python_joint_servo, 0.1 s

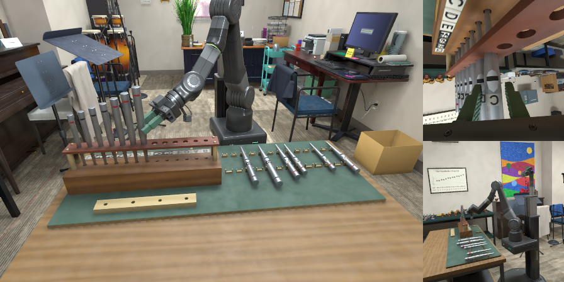R joints 47 30 99 -128 18 137, 491 -478 208, 41 -79 -45, 89 46 1, 33. Torso joints 359. Base. Camera 1214 -416 541, -85 19 -48, 22 98 0
arm.servo_j([0.812, 0.522, 1.735, -2.235, 0.322, 2.397])
arm.gripper.move(0.033)
torso.move(0.359)
base.move(0.000, 0.000, 0.000)

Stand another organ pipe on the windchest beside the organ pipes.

arm.servo_j([0.807, 0.505, 1.757, -2.236, 0.328, 2.401])
arm.gripper.move(0.038)
